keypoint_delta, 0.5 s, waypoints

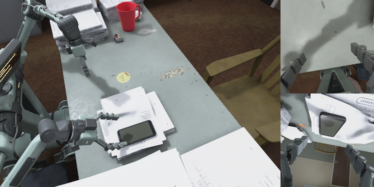R -101 595 254, 74 63 25, -32 0 95, 101. L -299 612 603, 0 100 0, 36 0 -93, 116. Camera 712, -3 81 58, 100 4 0

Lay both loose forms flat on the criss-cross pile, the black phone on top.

R491448497487519491482519499 L500500500500500500500500500
